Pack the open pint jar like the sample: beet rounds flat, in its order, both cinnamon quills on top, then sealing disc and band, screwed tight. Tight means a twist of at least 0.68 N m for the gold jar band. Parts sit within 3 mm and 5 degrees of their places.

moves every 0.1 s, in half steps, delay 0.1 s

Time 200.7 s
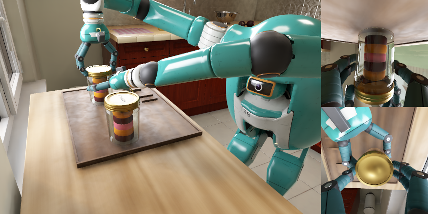C527 R449561436500600500415500448078t500451645i512546646m488547646e479517503 L449575436423534554443500418075t500548645i512456646m488455646e555530369

hold
R498504502500518500500
R498504502500534500500
R498504502500540500500
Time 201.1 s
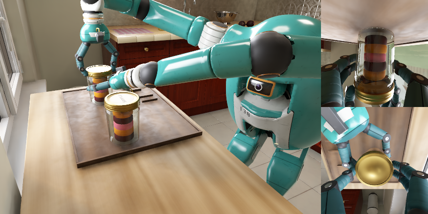C527 R449561436500600500411500454078t500451645i512545646m488547646e479517503 L449575437424534554442500419075t500548646i512456646m488455646e555531369

R498504502500540500500
R499504504500530500500
hold
hold
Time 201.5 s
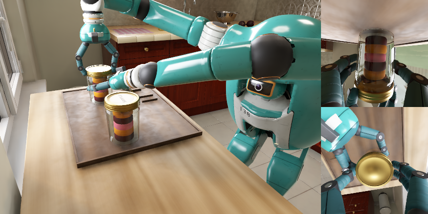C527 R449561436500600499404500471078t500451645i512545646m488548646e479518503 L450575437424535556441500420075t500548646i512456646m488455646e555532368

hold
R500500502502502500500t500515500i500489500m500487500
R500498502502496500500t500501500i500500501m500500501 Lt500478497i500517499m500516499
Rt500498500i500501500m500501500 Lt500492500i500506500m500506500
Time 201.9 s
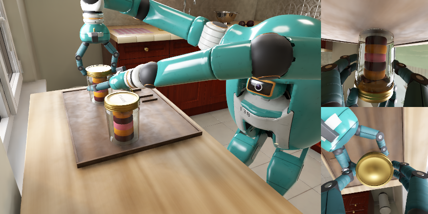C527 R449561436500600500405500469079t500451646i512546647m488548646e479518503 L450575437424535555441500419075t500548646i512456646m488455646e555531368

Rt500497500i500502500m500502500 Lt500501500i500499500m500499500
Rt500496500i500503500m500503500 Lt500503500i500498500m500499500
Rt500493500i500509500m500507500 Lt500504500i500498500m500498500
Ri500510500m500507500 Lt500505500i500497500m500497500
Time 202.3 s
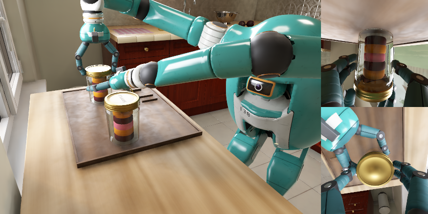C527 R449561436500600500405500469086t500447646i512549647m488552647e479517503 L449575436423534554443500418080t500550646i512453646m488452646e555531368

R500500500500500500500t500496500m500505500 Lt500507500i500490500m500491500
Rt500499500i500502500m500501500 Li500489501m500491500
Rm500499500 L500500502i500493501m500495500
Li500498500
